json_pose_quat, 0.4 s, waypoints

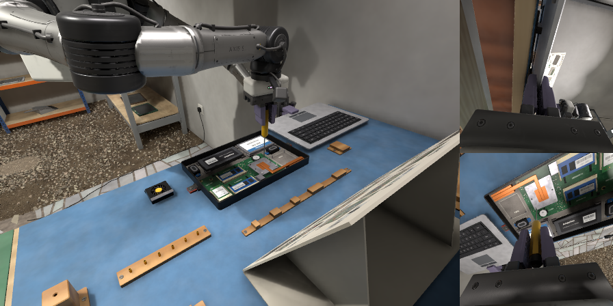R 578 -102 141, 0 0 -100, -82 -58 0, 16. L 639 231 12, 75 -66 0, 0 0 100, 5. Base. Camera 659 -672 406, -26 80 -54, 96 26 -7
{"right": {"position": [0.578, -0.102, 0.141], "rotation": [0.002, 0.888, -0.459, -0.001], "gripper": 0.016}, "left": {"position": [0.639, 0.231, 0.012], "rotation": [0.643, 0.644, 0.293, 0.293], "gripper": 0.005}, "base": [0.000, 0.000, 0.000]}

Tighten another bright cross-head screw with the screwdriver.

{"right": {"position": [0.577, -0.102, 0.138], "rotation": [-0.001, 0.766, -0.643, 0.001], "gripper": 0.000}, "left": {"rotation": [0.644, 0.644, 0.291, 0.294], "gripper": 0.000}}
